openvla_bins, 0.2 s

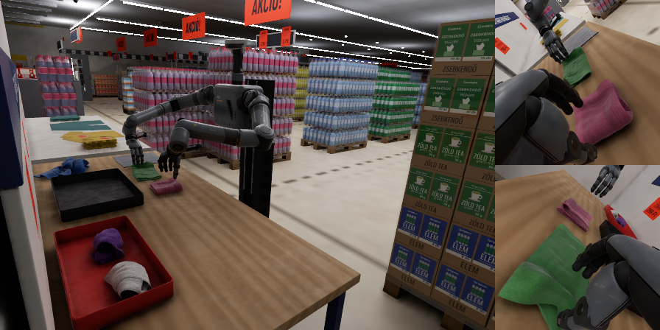R -623 -20 1653, 7 99 10, 50 5 -86, 60, tips 17 9 124, 27 85 125, 6 85 125, -16 85 121. L -338 31 1287, -14 90 42, 58 42 -70, 55, tips 17 -11 123, 27 -82 125, 6 -83 125, -16 -83 121. Base. Camera 537, 4 -96 -29

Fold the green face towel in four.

127 131 128 118 130 121 160 128 128 128 128 128 128 128 128 128 128 128 128 128 128 128 128 128 128 145 128 128 128 128 128 128 128 128 128 128 128 128 128 128 128
